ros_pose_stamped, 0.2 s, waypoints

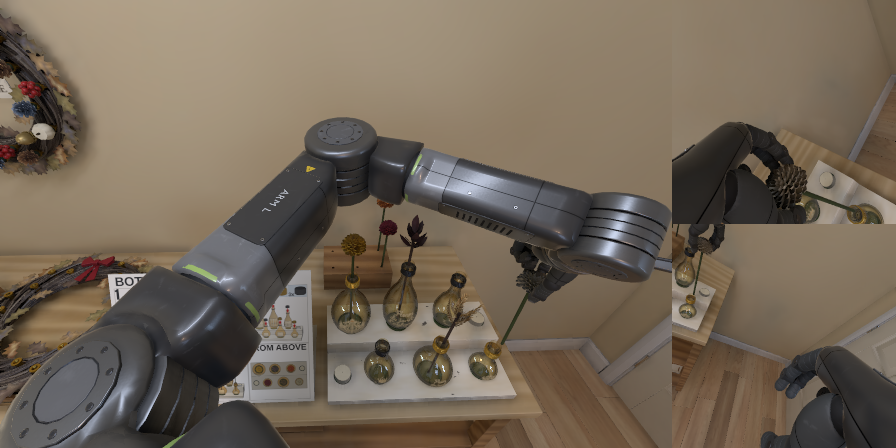R 347 -399 1265, 0 0 -100, 90 43 0, 43, tips 15 18 124, 24 76 126, 7 76 125, -10 40 66, -21 39 60. L 514 26 1132, 7 5 -100, -96 -26 -8, 38, tips 15 -20 124, 24 -74 125, 6 -73 126, -10 -40 65, -21 -39 59. Base. Head 43 37. Camera 55 56 1494, 58 55 -60, 68 -73 0
right_pose: {position: {x: 0.3474, y: -0.3986, z: 1.2649}, orientation: {x: -0.534, y: -0.846, z: 0.000, w: 0.000}}
right_gripper: {position: 0.0433}
right_thumb: {thumb_x: 0.0151, thumb_y: 0.0177, thumb_z: 0.1245}
right_index: {index_x: 0.0239, index_y: 0.0761, index_z: 0.1256}
right_middle: {middle_x: 0.0067, middle_y: 0.0760, middle_z: 0.1251}
right_ring: {ring_x: -0.0101, ring_y: 0.0402, ring_z: 0.0661}
right_little: {little_x: -0.0210, little_y: 0.0389, little_z: 0.0596}
left_pose: {position: {x: 0.5141, y: 0.0264, z: 1.1319}, orientation: {x: -0.793, y: 0.607, z: -0.012, w: 0.043}}
left_gripper: {position: 0.0385}
left_thumb: {thumb_x: 0.0151, thumb_y: -0.0200, thumb_z: 0.1244}
left_index: {index_x: 0.0238, index_y: -0.0735, index_z: 0.1253}
left_middle: {middle_x: 0.0062, middle_y: -0.0735, middle_z: 0.1259}
left_ring: {ring_x: -0.0095, ring_y: -0.0403, ring_z: 0.0650}
left_little: {little_x: -0.0212, little_y: -0.0387, little_z: 0.0589}
base: {forward: 0.0000, left: 0.0000, turn_left: 0.000}
head: {pan: 0.751, tilt: 0.645}

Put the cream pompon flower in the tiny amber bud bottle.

right_pose: {position: {x: 0.3470, y: -0.3981, z: 1.2652}, orientation: {x: -0.535, y: -0.845, z: 0.001, w: 0.000}}
right_gripper: {position: 0.0424}
right_thumb: {thumb_x: 0.0152, thumb_y: 0.0184, thumb_z: 0.1246}
right_index: {index_x: 0.0238, index_y: 0.0754, index_z: 0.1256}
right_ring: {ring_x: -0.0101, ring_y: 0.0406, ring_z: 0.0659}
right_little: {little_x: -0.0213, little_y: 0.0391, little_z: 0.0589}
left_pose: {position: {x: 0.5139, y: 0.0265, z: 1.1169}, orientation: {x: -0.792, y: 0.607, z: -0.002, w: 0.056}}
left_gripper: {position: 0.0357}
left_thumb: {thumb_x: 0.0152, thumb_y: -0.0218, thumb_z: 0.1243}
left_index: {index_x: 0.0237, index_y: -0.0725, index_z: 0.1251}
left_middle: {middle_x: 0.0062, middle_y: -0.0727, middle_z: 0.1257}
left_ring: {ring_x: -0.0096, ring_y: -0.0401, ring_z: 0.0641}
left_little: {little_x: -0.0211, little_y: -0.0387, little_z: 0.0590}
base: {forward: -0.0004, left: 0.0004, turn_left: 0.000}
head: {pan: 0.747, tilt: 0.645}
